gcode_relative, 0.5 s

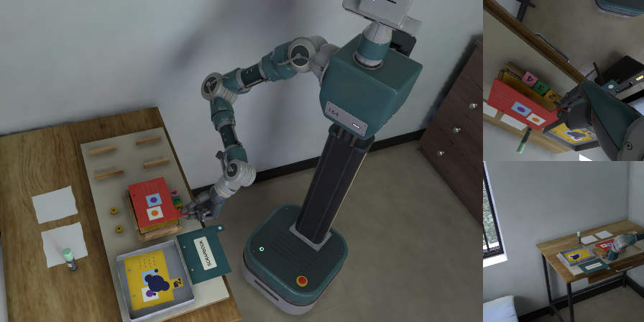R 492 -232 827, 87 -44 -23, -20 11 -97, 0, tips 15 42 123, 23 52 126, 6 53 125, -10 43 56, -22 42 51. Base. Camera 1039 298 2010, -54 -35 -77, -64 76 10

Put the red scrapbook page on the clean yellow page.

G91 G1 X0.6 Y-0.2 Z0.3 A0.8 B0.8 C0.2 S0.0
